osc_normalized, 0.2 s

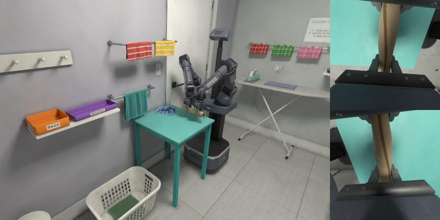R 414 -20 83, -1 0 -100, 100 -2 -1, 31. L 417 98 82, 0 0 -100, -100 2 0, 30. Base. Camera 1764 923 796, -67 -62 -40, -68 73 1

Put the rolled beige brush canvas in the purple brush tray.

[0.000, 0.000, 0.000, 0.000, 0.000, 0.000, 0.51, 0.001, 0.001, 0.001, 0.000, 0.000, 0.000, 0.52, 0.000, 0.029, 0.000]
